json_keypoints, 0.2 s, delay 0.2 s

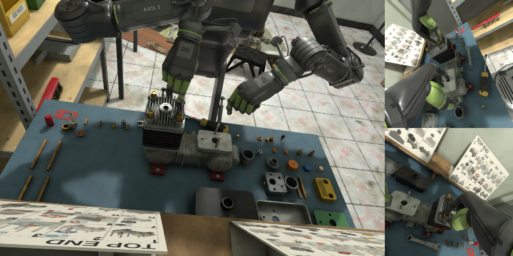R 393 -111 226, 3 -2 -100, 98 -18 3, 0, tips 14 37 124, 17 59 125, 6 45 63, -10 43 56, -22 41 51. L 371 73 182, 0 0 -100, -31 95 0, 39, tips 15 -10 124, 15 -84 125, 7 -43 74, -10 -40 66, -21 -39 60. Base. Camera 891 -154 662, -66 13 -74, -1 98 18
{"right": {"points": [388.9, -108.5, 346.1, 382.7, -109.0, 225.8, 402.5, -112.7, 226.5], "thumb": [14.4, 36.7, 123.8], "index": [16.7, 58.7, 125.4], "middle": [6.1, 45.1, 63.0], "ring": [-9.9, 43.2, 55.7], "little": [-21.8, 41.2, 51.3]}, "left": {"points": [371.3, 72.8, 302.0, 361.5, 101.1, 182.0, 379.9, 44.8, 181.9], "thumb": [14.8, -9.6, 124.1], "index": [15.1, -84.3, 125.2], "middle": [6.6, -43.4, 74.4], "ring": [-9.8, -40.2, 66.0], "little": [-21.3, -39.3, 59.7]}, "base": [0.0, 0.0, 0.000]}

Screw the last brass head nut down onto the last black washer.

{"right": {"points": [389.2, -109.3, 345.2, 382.6, -109.3, 224.9, 402.2, -113.4, 225.5], "thumb": [18.3, 52.7, 117.9], "index": [18.9, 41.9, 119.4], "middle": [6.1, 45.2, 63.1], "ring": [-10.1, 43.0, 55.6], "little": [-21.4, 41.3, 51.4]}, "left": {"points": [371.1, 73.5, 301.8, 361.2, 101.6, 181.8, 379.7, 45.3, 181.8], "thumb": [14.8, -8.8, 124.8], "index": [15.2, -84.5, 125.2], "middle": [6.6, -43.3, 73.6], "ring": [-9.9, -40.1, 65.2], "little": [-21.1, -39.3, 59.8]}, "base": [-0.1, 0.1, 0.000]}
